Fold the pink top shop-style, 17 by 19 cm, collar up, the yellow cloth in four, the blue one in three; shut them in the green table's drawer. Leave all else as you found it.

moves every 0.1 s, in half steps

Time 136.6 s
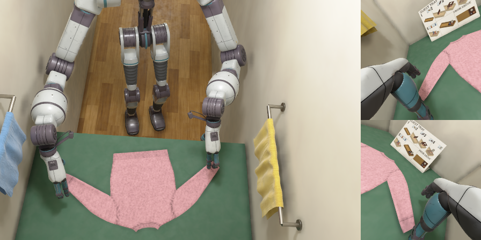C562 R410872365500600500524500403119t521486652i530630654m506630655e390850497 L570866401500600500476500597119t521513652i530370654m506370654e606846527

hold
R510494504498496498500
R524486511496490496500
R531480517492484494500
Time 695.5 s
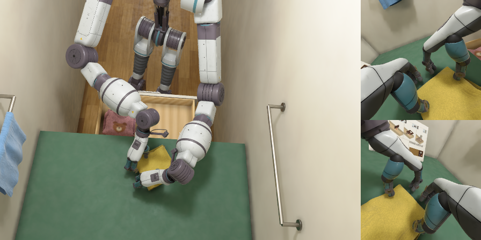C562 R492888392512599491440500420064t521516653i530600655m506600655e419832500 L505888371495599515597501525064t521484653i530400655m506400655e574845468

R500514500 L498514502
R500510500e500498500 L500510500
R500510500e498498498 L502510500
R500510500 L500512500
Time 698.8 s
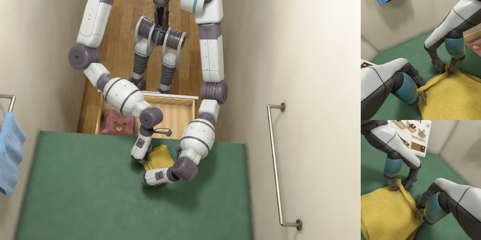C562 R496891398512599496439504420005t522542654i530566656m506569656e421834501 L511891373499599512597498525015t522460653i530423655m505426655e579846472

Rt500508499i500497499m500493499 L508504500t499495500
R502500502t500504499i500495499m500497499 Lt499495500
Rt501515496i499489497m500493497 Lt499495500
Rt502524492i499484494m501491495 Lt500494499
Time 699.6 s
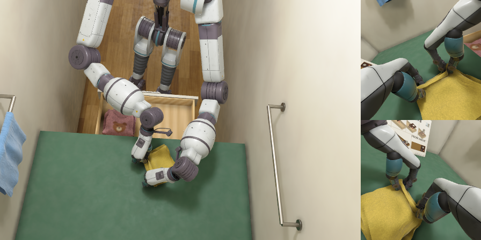C562 R496891398512599496439504421000t522545654i531563655m506564654e421834501 L511891373499599512597498525009t522452653i530421656m505424655e579846472

hold
Lt499495500
Lt500493498i499508498m501504499
Lt501484494i499514496m501507498
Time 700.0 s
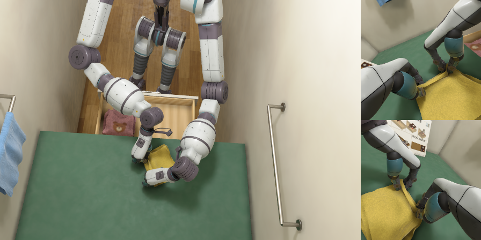C562 R496891398512599496439504421000t522545654i531563655m506564654e421834501 L511891373499599512597498525006t522449654i530422656m506424655e579846472

Lt502475489i499520493m501510496
Lt502474489i499521493m500511496
Lm500511495
hold
L504502496
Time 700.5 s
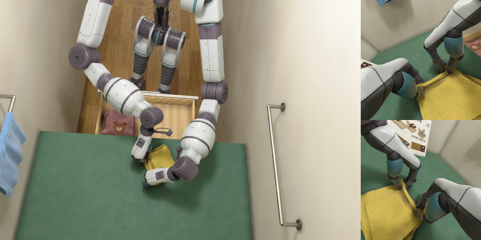C562 R496891398512599496439504421000t522545654i531563655m506564654e422834501 L511891373499599512597498525000t522445652i530425655m505426655e579847472

hold
hold
Lm501509496
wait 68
R500500502 L502500498
hold
R500500500 L504498496
R500498500
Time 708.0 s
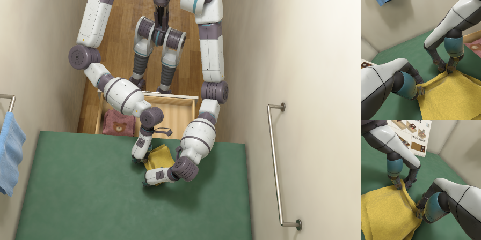C562 R496891398512599496439504421000t522545654i531563655m506564654e421834501 L511891373499599512597498525000t522445652i530425655m505426655e579846472

L502498496
R500500502 L500498498
R500500502 L500498496
R500496502e494494498 L502496496
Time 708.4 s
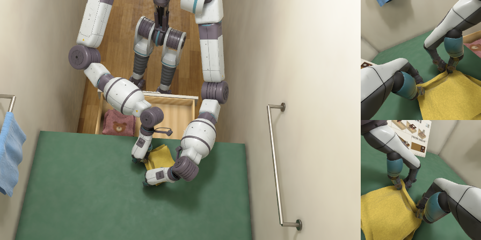C562 R496890398512599496439504421000t522545654i531563655m506563654e421834501 L512890373499599513597498525000t522445652i530426655m505427654e579846472

R500492502 L504492498
R502488502498500502500 L504488498498500502500
R502486504 L504484500498500504500
R502482504496498504500 L504480500e498502504
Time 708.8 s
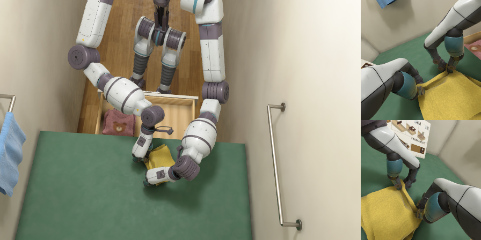C562 R497888398512599495439503421000t522545654i531563655m506563654e421833500 L512889373498599512597499525000t522445652i530426655m505427654e580846472

R502480504496498504500 L504478500500500504500
R504480504496500504500 L504478500500500504500
R504480504 L506478500
R504482504498500502500 L506480500498500504500
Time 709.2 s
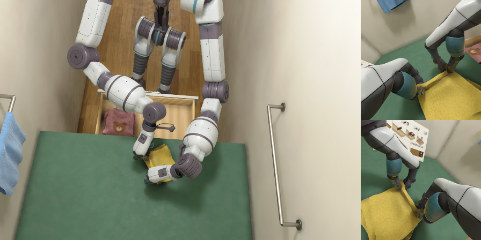C562 R497884399509599492439499420000t522545654i531563655m506563654e421832500 L513884374496599512597501525000t522445652i530426655m505427654e581846473

R504484504496500502500 L504482498
R502488504498500504500 L502488500
R500490502 L502488498500498502500
hold
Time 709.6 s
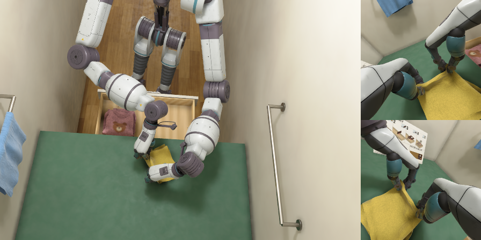C562 R498880399508599490439497421000t522545654i531563655m506563654e421831499 L513881374494599511597503525000t522445652i530426655m505427654e582846473

L502498498
hold
hold
R504494504498498500500 L504492498
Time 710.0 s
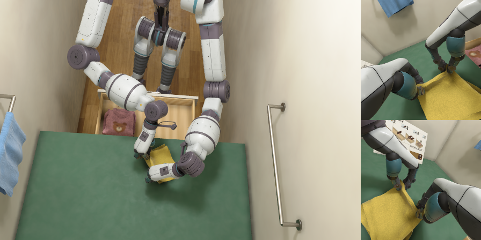C562 R498880399507599490439497421000t522545654i531563655m506563654e421831499 L513880374493599511597504526000t522445652i530426655m505427654e582847473

R508488506498498502500e496494496 L508486500500500502500
R508482506498500502500e498492492 L512480502498500504500
R510480506496500502500 L514478505498500504500
R512476508496500504500 L516474505498500506500
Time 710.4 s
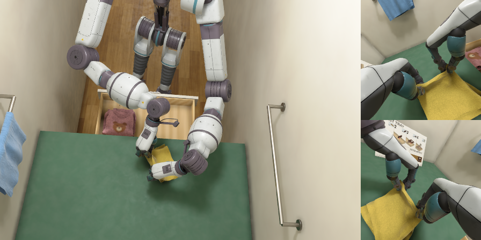C562 R500876400506599487440494420000t522546654i531563655m506563654e421830498 L516876375491599510596506526000t522445652i530426655m505427654e584847474

R514470511496500504500 L516468505500500506500
R514466511496500504500 L516464507500500506500
R512464512496500506500 L514464509498500506500
R510462512494500506500e498488490 L514462509498498508500
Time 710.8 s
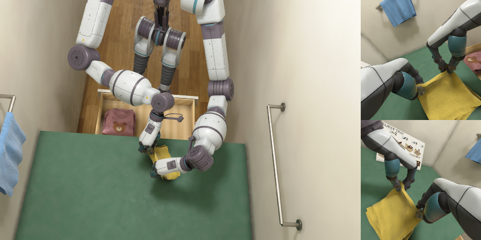C562 R503868402503599484440489421000t522546654i531563655m506563654e422829496 L518869377487599509596511526000t522445652i530426655m505427654e587847476

R510462512494498506500e496486490 L514460511498496508500
R508464512496498506500e496488492 L514460511498494508500
R506466512496498504500e496490492 L512464510498492508500
R504468510496498504500 L512466508500490506500
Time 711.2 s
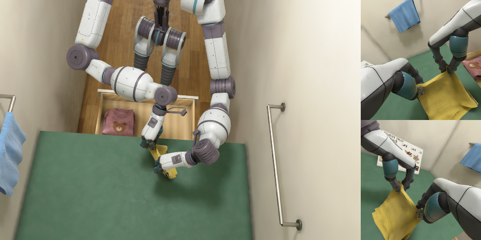C562 R504861404500598480441484421000t522546654i531563655m506563654e421827495 L521861380481598506594516530000t522445652i530426655m505427654e590848480

R502472508496496504500 L510468508498490506500
R500476508496496504500 L508474508498490506500
R500480508 L506480508500492504500
R500484504498498502500 L506482504500494504500
